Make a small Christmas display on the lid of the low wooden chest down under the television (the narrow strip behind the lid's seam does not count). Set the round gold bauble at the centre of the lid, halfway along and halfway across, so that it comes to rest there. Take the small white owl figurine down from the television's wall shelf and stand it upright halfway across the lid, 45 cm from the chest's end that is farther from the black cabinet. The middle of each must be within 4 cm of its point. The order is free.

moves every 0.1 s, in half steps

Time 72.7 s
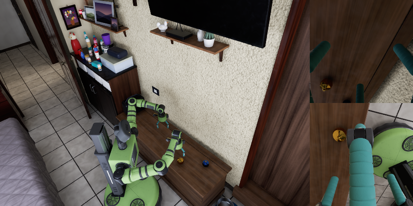C538 R514853523500600500490500401102e481813464 L486872625500600500510500599102e419803639

hold
Le497514506
Le497532511
Le497552517
Le499560518
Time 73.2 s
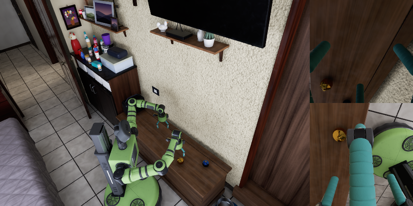C538 R514853523500600500490500401102e481813464 L486872625500600500510500599102e419806641

Le500560517
Le503556514
Le503550511
Le506546509
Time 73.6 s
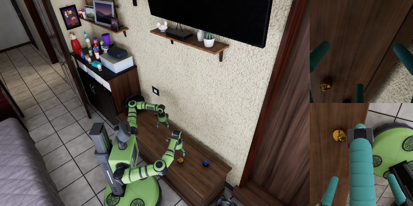C538 R514853524500600500490500401102e481813464 L486872625500600500510500599102e419815643

Le504542507
Le506538506
Le504532504
Le508530503
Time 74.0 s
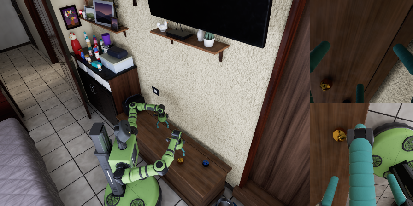C538 R514853523500600500490500401102e481813464 L486872625500600500510500599102e419821644

hold
Le506526503
R499500496 L501502496
R489500477e497490469 L509506477
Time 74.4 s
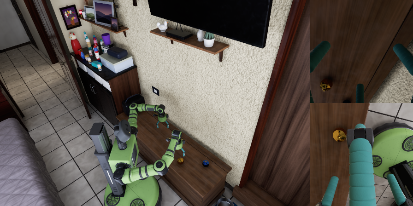C538 R514853523500600500490500401102e481813464 L486872625500600500510500599102e420825644

R476500453e495484438 L520514452
R459500422e490484405 L534522421
R447500398e482488380 L546530396
R437500380e468482363 L551536379
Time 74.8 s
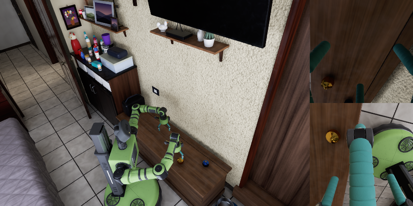C538 R509853514500600500490500401102e479811453 L490875616500600500510500599102e427827644

R433500370e457484357 L556538369
R427500364e445490354 L557540364e623534465
R427500364 L557540362e623534454
R431500371 L557540362e623534443
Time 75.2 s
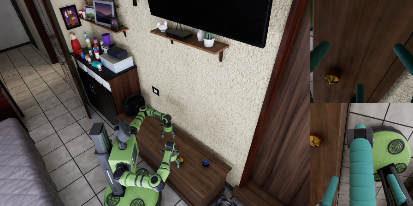C538 R499853494501600500490501401102e472809431 L499881595500600500510500599102e446833639

R438500384 L557540362e622534433
R449500406 L557542362e619534421
R462500431 L557542362
R478500457 L559546363
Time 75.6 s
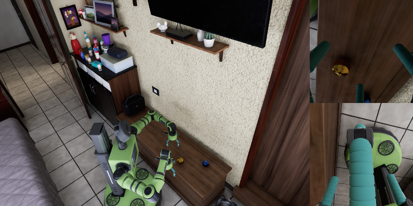C538 R490853479501600501490501401102e463811416 L508887574499600500510500599102e464838628

L556554369e595528400
L551566379e580528404
R499500499 L547572391
L537568412
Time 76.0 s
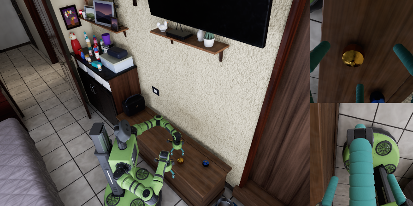C538 R489853476500600500490500401102e461811413 L516896555499600500510500599102e478843613

L527558434
L517538460
hold
hold
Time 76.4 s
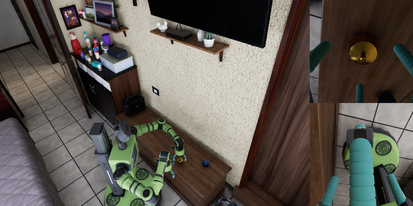C538 R489853476500600500490500401102e461811413 L520903546500600500510500599102e482846605

hold
hold
L503520503500500500496
L506540503500500500485
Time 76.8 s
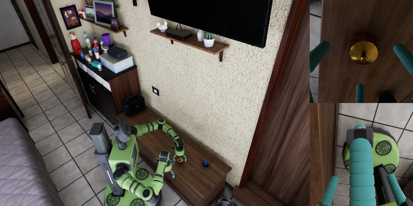C538 R489853476500600500490500401102e461811413 L520904546500600500510500599100e482847605

L506562503
L504570501499500499495
L501566501
L501554501
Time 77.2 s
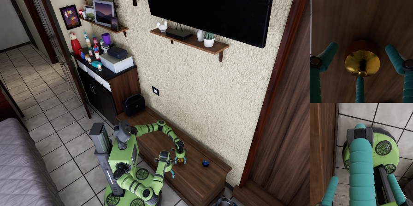C538 R489853476500600500490500401102e461811413 L521913546500600500510500599081e481851604

L501534501500500500500
hold
L500506500
L500502500500500500476
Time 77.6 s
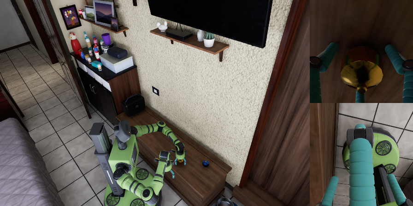C538 R489853476500600500490500401102e461811413 L521918547500600500510500599081e481853604

hold
hold
hold
hold
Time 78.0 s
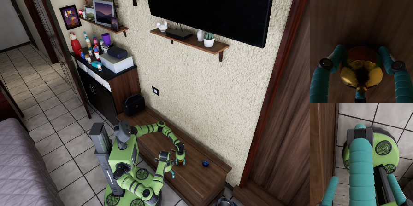C538 R489853476500600500490500401102e461811413 L521918547500600500510500599061e481853604

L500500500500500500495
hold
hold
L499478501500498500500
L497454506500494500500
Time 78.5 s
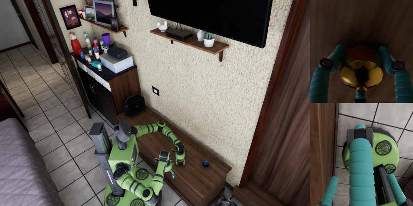C538 R489853476500600500490500401102e461811413 L521918547500600500510500599061e481853604

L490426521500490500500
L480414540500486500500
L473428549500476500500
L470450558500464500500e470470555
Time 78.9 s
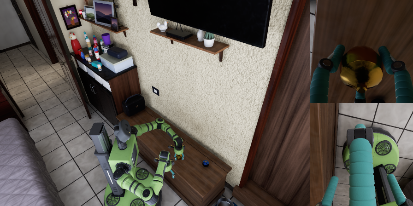C538 R489853476500600500490500401102e461811413 L518905552501600500501500600061e479848609

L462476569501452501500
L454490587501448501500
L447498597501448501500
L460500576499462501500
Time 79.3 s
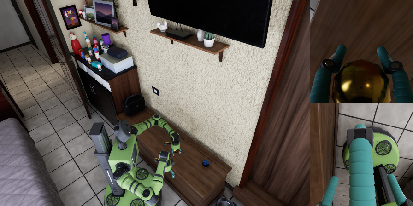C538 R489853476500600500490500401102e461811413 L511903565501600500475500597057e471845620

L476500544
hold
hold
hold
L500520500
